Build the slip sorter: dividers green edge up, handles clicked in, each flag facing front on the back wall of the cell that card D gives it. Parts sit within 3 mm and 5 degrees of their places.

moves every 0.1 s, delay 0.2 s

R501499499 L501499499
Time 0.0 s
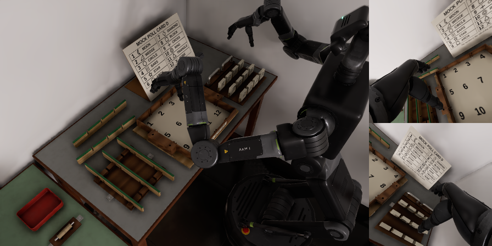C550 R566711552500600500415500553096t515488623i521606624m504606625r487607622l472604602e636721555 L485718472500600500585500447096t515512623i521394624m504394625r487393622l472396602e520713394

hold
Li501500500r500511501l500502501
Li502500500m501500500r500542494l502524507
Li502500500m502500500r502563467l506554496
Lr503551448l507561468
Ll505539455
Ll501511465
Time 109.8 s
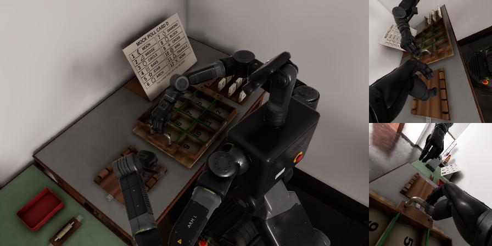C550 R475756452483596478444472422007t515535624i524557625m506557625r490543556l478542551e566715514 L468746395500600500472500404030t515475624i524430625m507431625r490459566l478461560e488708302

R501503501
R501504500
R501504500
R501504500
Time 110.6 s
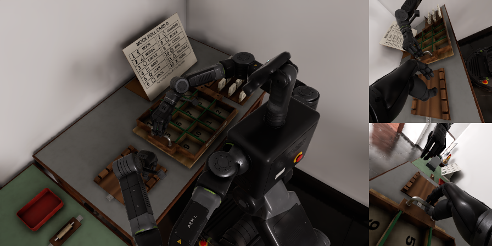C550 R475759452483596478444472422007t516535624i524557625m506557625r490543556l478542551e566717514 L468746395500600500472500404030t515475624i524430625m507431625r490459566l478461560e488708302

hold
Rt501510497i499495498m500496498
Rt499500500i500499500m500499500
Rt500499500i500501500m500501500
Rt500499500i500502500m500502500
Rt500499500i500502500m500503500
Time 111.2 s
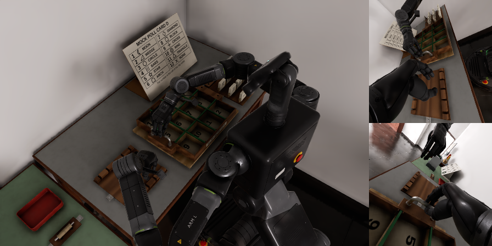C550 R475759452482596478444472422010t515533625i524558626m507558626r490543556l478542551e566717514 L468746395500600500472500404030t515475624i524430625m507431625r490459566l478461560e488708302

Rt500498500i500503500m500503500
Rt500497500i500503500m500503500
Ri500503500m500503500r500498502l500499502
Rr500499504l500499503
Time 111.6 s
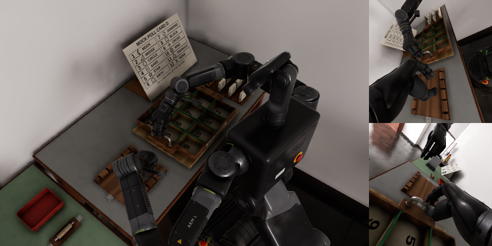C550 R475759452482596478444472422015t515531625i524561626m507561625r490543556l478542551e566717514 L468746395500600500472500404030t515475624i524430625m507431625r490459566l478461560e488708302

Rr500498507l501498506
R500498500502500499500l501499504
R500495499506501495500r500500504
R499491498510501492500r500500502l500500502
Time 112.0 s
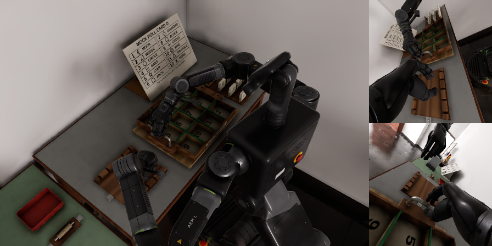C550 R475759452483596479443473422018t515530625i524563626m507563626r490541562l478540556e566716513 L468746395500600500472500404030t515475624i524430625m507431625r490459566l478461560e488708302

R499489497513501489500r500500502e478463486
R498489498513501490500r500500502l500500502e479465484
R499491499511501492500r500500502e482473485
R500495500507500495500r500499501e490484490
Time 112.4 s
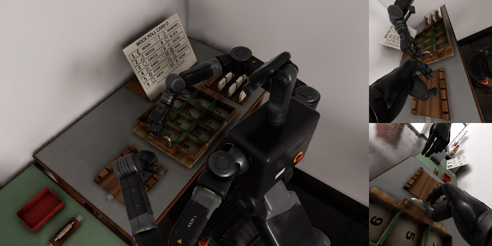C550 R474756452497600496440495420018t515530625i524563626m507563626r490541565l478540558e559704509 L468746395500600500472500404030t515475624i524430625m507431625r490459566l478461560e488708302

R501497501l501499501
hold
hold
Rt500506500i500494500m500494500
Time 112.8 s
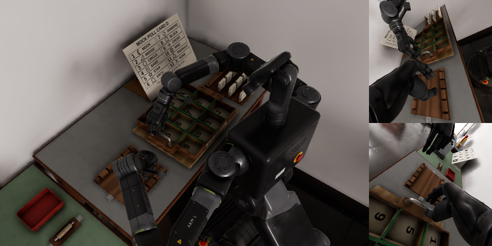C550 R474755452500600500440500420018t515530625i524563626m507563626r490540566l479539559e557700507 L468746395500600500472500404030t515475624i524430625m507431625r490459566l478461560e488708302

hold
R501499499t500506500i500494500m500494500
Rt500506500i500493500m500494500
R501499500t500505500i500494500m500494500
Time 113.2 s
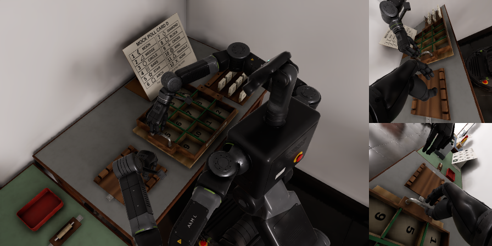C550 R474755452500600500440500420007t515536625i524557626m507558626r490540566l479539559e557700507 L468746395500600500472500404030t515475624i524430625m507431625r490459566l478461560e488708302

Rt500506499i500494499m500494499
Rt500505499i499495499
Rt501515495i498492497m499493497r500501498l500500499
R501500501t503525488i496487494m498488493r500500497l500500497
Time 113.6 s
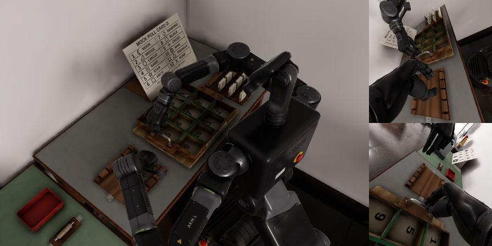C550 R474755452500600500440500420000t515541624i524551626m507551625r490540566l479539559e557700507 L468746395500600500472500404030t515475624i524430625m507431625r490459566l478461560e488708302

R501501501t502517493i497491496m499492496r500500497l501500497
R501503501t501508497i499496498m501497498r500500497l501501497
R501504500t501499500i500499499m503502501r500500497l501501497
R501505500r500500497
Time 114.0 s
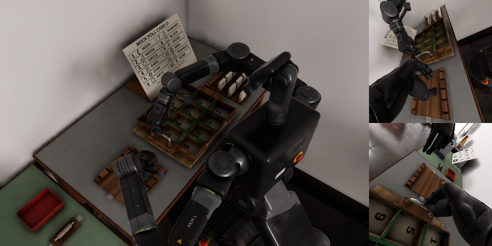C550 R475756452500600500440500420000t515545623i524551626m506549624r490540562l479540556e557700507 L468746395500600500472500404030t515475624i524430625m507431625r490459566l478461560e488708302

R501505500i500498499r500501498l500501498
R501507500500500499500m500501501
R502508500t500507497i499495499m499499500l500500501
R502508500t500505498m500500501r500500501
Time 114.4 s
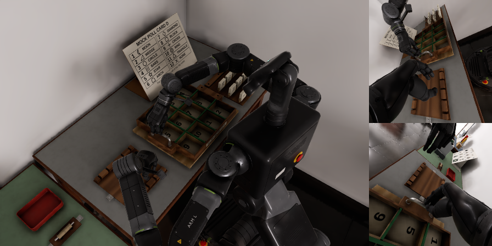C550 R474756452499600500440500420000t516543623i525551625m506548623r490541559l479541554e556701507 L468746395500600500472500404030t515475624i524430625m507431625r490459566l478461560e488708302

R502508501r500500502l500499502
Rt500506499i498496499
Rr499500502l500500501
Rl500500501
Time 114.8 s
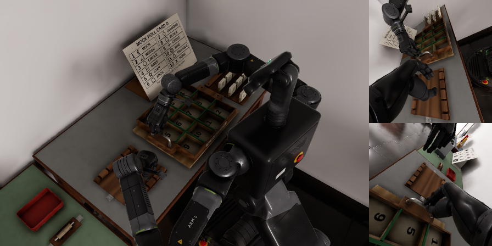C550 R474757451499600500440500420000t516543624i524550626m506548623r490541561l479540556e556701506 L468746395500600500472500404030t515475624i524430625m507431625r490459566l478461560e488708302

hold
R501503502
R501498502
R501495501t500501499i499500499m500504501r500500501l501500501
R501494501t499493500i501507501m501510501r500500502l500500502
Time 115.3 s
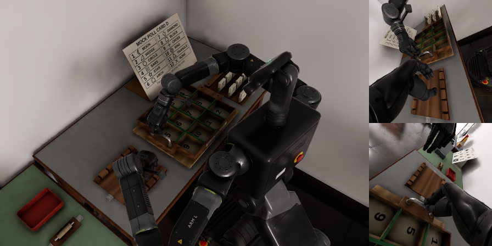C550 R474756452500600501440501420000t516543624i524551626m506549624r490541562l478540556e556701506 L468746395500600500472500404030t515475624i524430625m507431625r490459566l478461560e488708302

Rt499488500i500508499m500512500
Rt500489501i501512501m500511501r500500502l500500502
R501500501i500511500r500500502
R501501501i500507500
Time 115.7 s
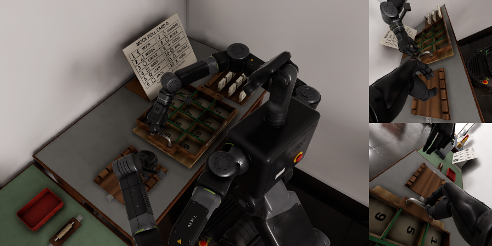C550 R474755452500600500440501420010t515534624i524557626m506560625r490541564l478540558e556700507 L468746395500600500472500404030t515475624i524430625m507431625r490459566l478461560e488708302

R501505501l501499501
R501508500t500499500i500500499
R501509500
R501507500
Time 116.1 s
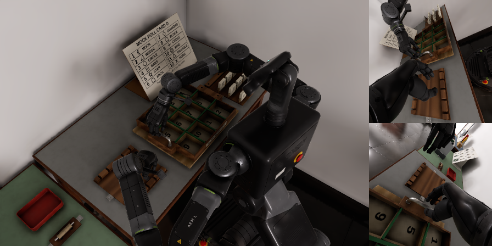C550 R475758452500600500440500420017t515531625i524563626m506563625r490541566l479539560e556702507 L468746395500600500472500404030t515475624i524430625m507431625r490459566l478461560e488708302

hold
hold
R501500501
Rt500506500i500495500m500495500
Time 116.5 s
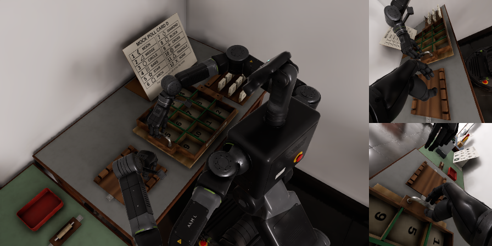C550 R475759452500600500440500420018t515530625i524563625m506563625r490541566l479539560e556703507 L468746395500600500472500404030t515475624i524430625m507431625r490459566l478461560e488708302

hold
Rt500506500i500495500m500495500
R501499500t500501500i500494500m500495500
Rt500505498i499498499m500498499
Rt501510496i499496498m500496497r500500498l500501498
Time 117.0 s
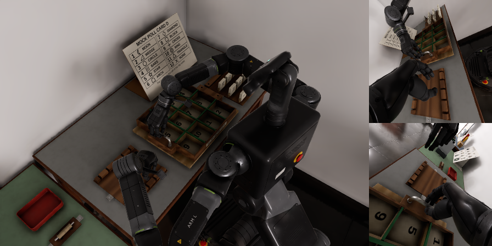C550 R475759452500600500440500420010t515534625i524559626m506559626r490541566l479539560e556703507 L468746395500600500472500404030t515475624i524430625m507431625r490459566l478461560e488708302

Rt502516494i498495497m500495496r500500497l501500497
Rt502516495i499494498m500494497l501500497
R501497500r500500497l501500497
R500495500i499493498r500500497e499495499
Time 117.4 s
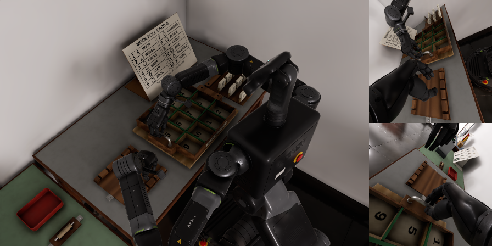C550 R475760452500600500440501420007t515536624i524558625m506558625r490540564l479539557e556703507 L468746395500600500472500404030t515475624i524430625m507431625r490459566l478461560e488708302

Rl500500498e499494499
Rt501514495m499493497r500500497l500500498
hold
R501496500r500501497l500501498
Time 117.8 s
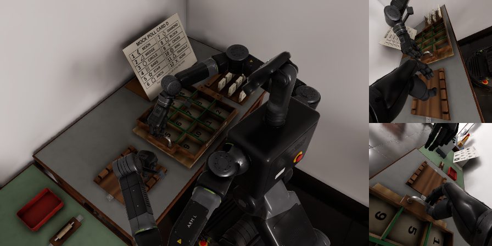C550 R475759452501600500440501420007t515536624i524558625m507558625r490540561l479539555e556702507 L468746395500600500472500404030t515475624i524430625m507431625r490459566l478461560e488708302

hold
hold
R501500500r500501498l500501498
hold
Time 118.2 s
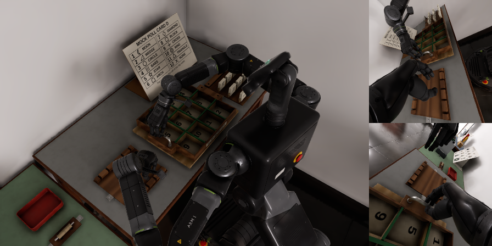C550 R475759452500600500440501420007t515536624i524558625m506558625r490541558l478540553e556702507 L468746395500600500472500404030t515475624i524430625m507431625r490459566l478461560e488708302

hold
Rr500501499l500501499
Rt501509498i499496499m500497499
Rt500501500i500499500m500499500r500500501l500500501
Rt500499500i500501500m500501500r500499501l500499501
Rt500499500i500502500m500502500
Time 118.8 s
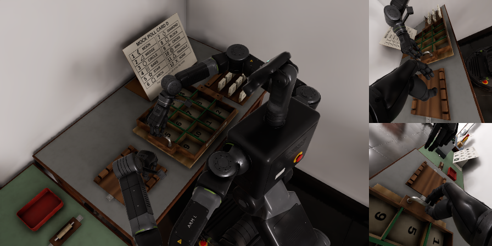C550 R475759452500600500440500420009t515534625i524558626m506558625r490542557l478541551e556702507 L468746395500600500472500404030t515475624i524430625m507431625r490459566l478461560e488708302

Rt500499500i500503500m500503500
Rt500498500i500503500m500503500
Rt500494499i500505500m500505500r500499502l501500501
Rr500498503l500500503
Rt500497500i500503500m500503500r500499506l501499503
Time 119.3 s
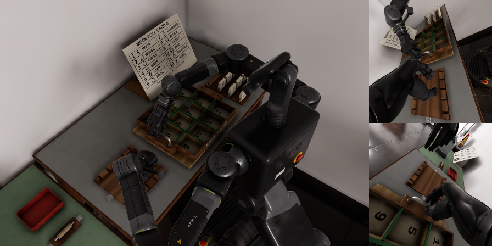C550 R475759452500600500440501420015t515532625i524562625m506562625r490541557l478541552e556702507 L468746395500600500472500404030t515475624i524430625m507431625r490459566l478461560e488708302

Rr500500504l501497504
R501494501t500497500i500504500m500504500r500500503l501498503
R501482501r500500502l501499503
R505472507500501501500t500497500i500504500m500504500r500500502
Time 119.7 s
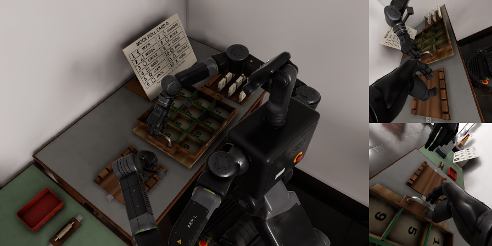C550 R475759452501600500440501420022t515528624i524565626m506565625r490540563l479538556e556702507 L468746395500600500472500404030t515475624i524430625m507431625r490459566l478461560e488708302

R513470519500505501500t500497500i500503500m500503500r500500502l500500502
R522476533499509502500e531483523
R529484544499514503500r500500501e544483529
R532492549499517504500l500501501e550487529
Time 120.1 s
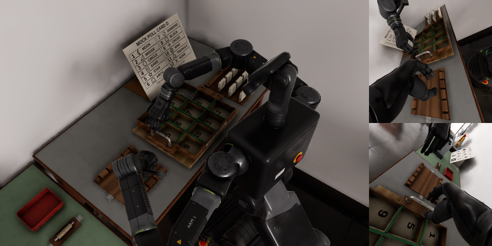C550 R480748461498600500433499425031t514524624i524570626m506570625r490540565l479538559e563696512 L468746395500600500472500404030t515475624i524430625m507431625r490459566l478461560e488708302

R533498550499517503500e553491526
R533499550499517503500
R533499551500516503500
R533500551500516503500
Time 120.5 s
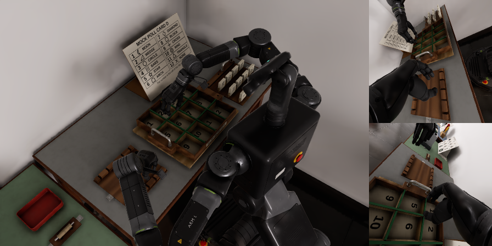C550 R491747478494600500419495441031t514524624i524570626m506570625r490540566l479539560e584692523 L468746395500600500472500404030t515475624i524430625m507431625r490459566l478461560e488708302

R533500551500516503500e551498510
R534500551499516503500e552500507
R534499551499516503500e551502504
R534500552500516503500e549504501
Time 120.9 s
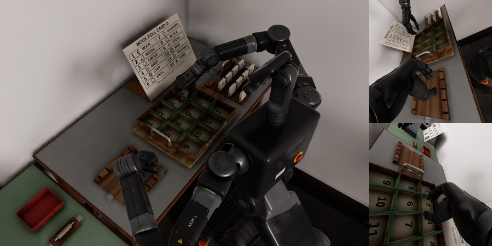C550 R505747501488599501408490463031t514524624i524570626m506570625r490540566l479539560e605692528 L468746395500600500472500404030t515475624i524430625m507431625r490459566l478461560e488708302

R533499552500517503500e546503498
R533499551500516503500e543505496
R533501551499517503500e542506494
R532500551500516503500
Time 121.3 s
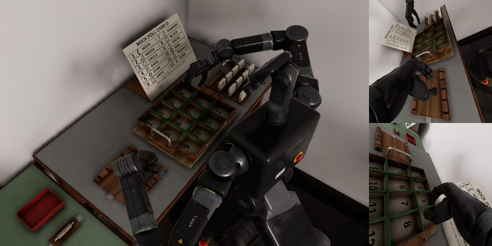C550 R518747521484599504402485485031t514524624i524570626m506570625r490540566l479539560e624694528 L468746395500600500472500404030t515475624i524430625m507431625r490459566l478461560e488709302

R533499552500516503500
R534501551500516503500
R533500551500517504500
R532499550500516504500
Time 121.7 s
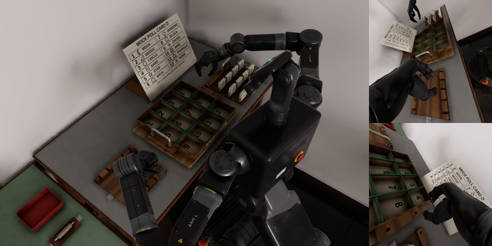C550 R531747542481598507402481507031t514524624i524570626m506570625r490540566l479539560e638697524 L468746395500600500472500404030t515475624i524430625m507431625r490459566l478461560e488707302

R532499551500516503500e521503492
R533500552499517503500e516501493
R532500551499517503500
R532499550500516503500
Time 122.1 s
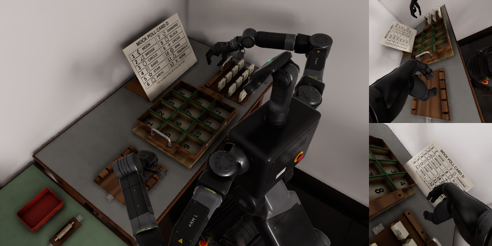C550 R543747562478597511407476529031t514524624i524570626m506570625r490540566l479539560e647699521 L468746395500600500472500404030t515475624i524430625m507431625r490459566l478461560e488709302

R532502550500517503500
R531506549500517504500
R528513544500517504500
R523522536500514503500
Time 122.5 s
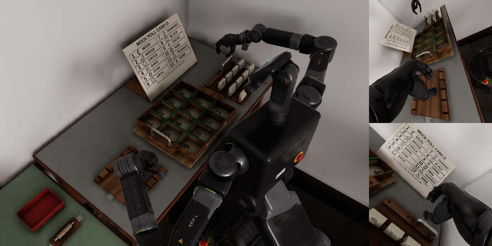C550 R554747580477596515416472547031t514524624i524570626m506570625r490540566l479539560e650701520 L468746395500600500472500404030t515475624i524430625m507431625r490459566l478461560e488708302

R516530526e495505503
R510532517
R504527508
R501519503
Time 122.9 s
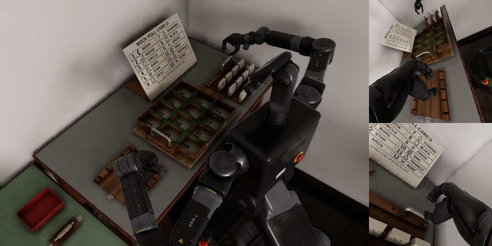C550 R562760592476596517423470557031t514524624i524570626m506570625r490540566l479539560e649703520 L468746395500600500472500404030t515475624i524430625m507431625r490459566l478461560e488708302

hold
R500502500
hold
hold
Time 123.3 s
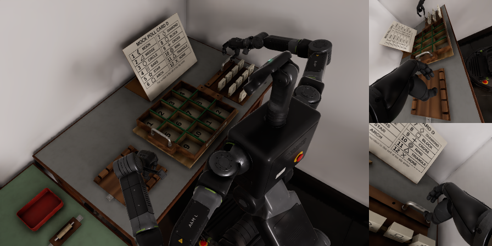C550 R562763592476595518423470557031t514524624i524570626m506570625r490540566l479539560e648705521 L468746395500600500472500404030t515475624i524430625m507431625r490459566l478461560e488708302

hold
hold
hold
R499500500
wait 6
R499507500500501499500t501501500i500499500m500499500
R499515500t501505499i500497499m500498499l500500499
R499518500t500502500i500497500m500498500l501500500
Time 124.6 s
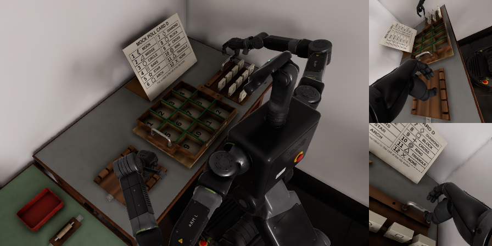C550 R562764592476596518424470557031t515524624i524570626m506570625r490540566l479539560e648705521 L468746395500600500472500404030t515475624i524430625m507431625r490459566l478461560e488708302

R499515501t500502500i500498500m500499500
R500508501t501508498i499496499m500496499r500501498l500500499
Rt500499500i500499500m501500500r500500501l499500500
R500500500t500506499i500496499m500497499r500500499l500500499
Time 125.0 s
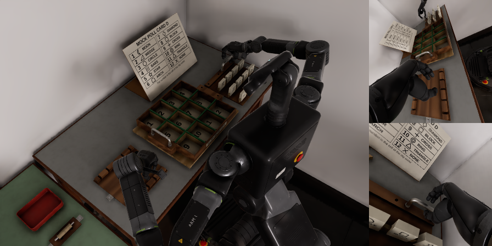C550 R561770592477596518424471558024t515528624i524566625m506568625r491540565l479539559e646707522 L468746395500600500472500404030t515475624i524430625m507431625r490459566l478461560e488708302

Rt499497502i500500501m500500501r500500501l500500501
Rt500501501i500497500m500497501
Rt500501501i500497501m500497501
Rt500504500i500496500m500496500
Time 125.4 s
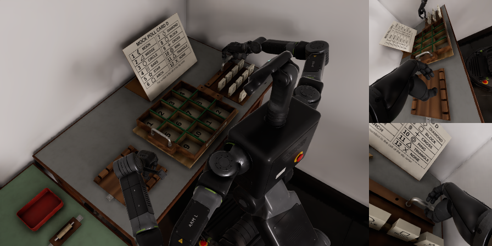C550 R561770592477596518424471558020t515529624i523564625m506565625r491540566l479539560e646707522 L468746395500600500472500404030t515475624i524430625m507431625r490459566l478461560e488708302

Rt500505500i500495500m500495500
Rt500505500i500495500m500495500
Rt500504500i500495500m500495500
Rt500499500i500499500m500495500
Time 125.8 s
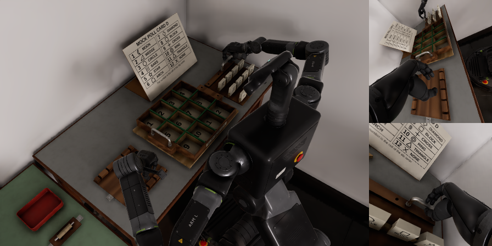C550 R561770592477596518424471558010t515534625i524559626m506559625r491540566l478539560e646707522 L468746395500600500472500404030t515475624i524430625m507431625r490459566l478461560e488708302

Rt500502499i500498499m500499499
Rt501510497i499495498m500497498r500500499l500500499
Rt502519494i499492497m500495497r500500497l501500497
Rt502522492i498490496m499492496
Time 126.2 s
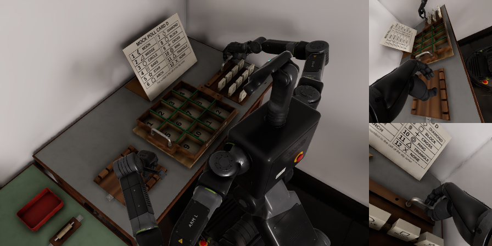C550 R561770592477596518424471558008t515534624i524557625m506558625r491540565l478539559e646707522 L468746395500600500472500404030t515475624i524430625m507431625r490459566l478461560e488708302

Rr500500497
Ri498489496r499500497l500500498
Rl500500498
Rr500500497l500500498
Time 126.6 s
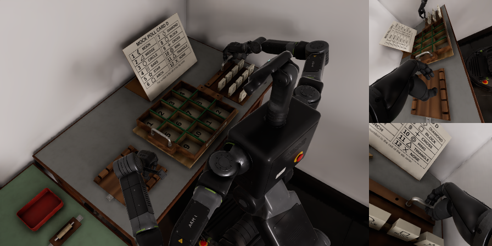C550 R561770592477596518424471558007t515536624i524557625m506558625r490540562l479539556e646707522 L468746395500600500472500404030t515475624i524430625m507431625r490459566l478461560e488708302

Rr500501497l501501498
hold
R500492500r500501498l500501498
R500481500
R497468495
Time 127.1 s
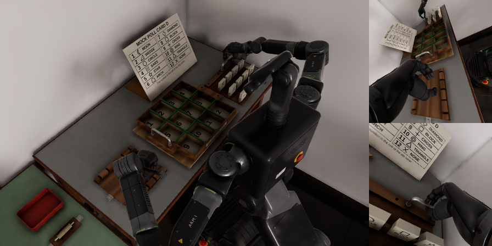C550 R561770592477596518424471558007t515536624i525557625m506558625r490541558l479541553e647707522 L468746395500600500472500404030t515475624i524430625m507431625r490459566l478461560e488708302

R493460486500499500500r499501499l500501498
R491464480500494500500
R492476480500487500500
R493488481499481500500r500501499
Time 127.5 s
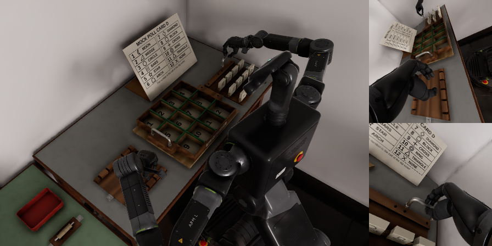C550 R559756588476596518422471556007t515536624i525557625m506558625r490542557l478542551e650703520 L468746395500600500472500404030t515475624i524430625m507431625r490459566l478461560e488708302

R492493482499479501500
R491495480499478501500e498502501
R489496477500478501500
R488496475500478500500
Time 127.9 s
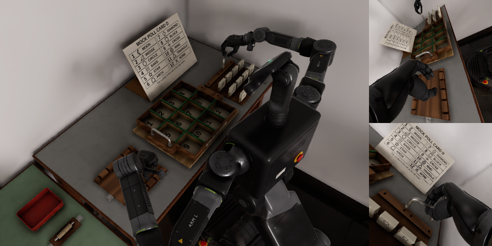C550 R556753578472596509409470530007t515536624i525557625m506558625r490542556l478542551e651704520 L468746395500600500472500404030t515475624i524430625m507431625r490459566l478461560e488708302

R488498473500479500500
R488499472500479500500
R488500472499479501500
R488499473499478501500
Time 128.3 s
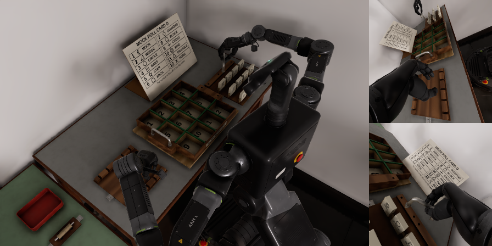C550 R551752567470595501405470502007t515536624i525557625m506558625r490542556l478542551e648706521 L468746395500600500472500404030t515475624i524430625m507431625r490459566l478461560e488709302

R487499473499478501500
R487499472500478500500
R487499472500479500500
R488499473500479500500e482499507
